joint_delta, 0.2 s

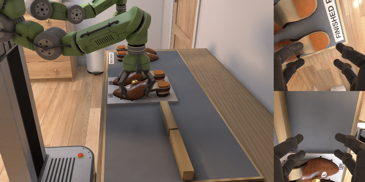R joints 14 -27 85 55 119 150 -78, 452 -289 125, 0 0 -100, -100 -5 0, 59, tips 18 -38 147, 18 38 146, -18 38 146, -18 -38 146. L joints 32 -21 84 50 60 -148 6, 422 412 128, 0 0 -100, -93 38 0, 61, tips 19 38 146, 18 -38 146, -18 -39 147, -18 38 147. Torso joints 710. Base. Camera 384 -1086 565, 8 87 -48, 100 -8 1

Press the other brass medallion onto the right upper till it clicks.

done
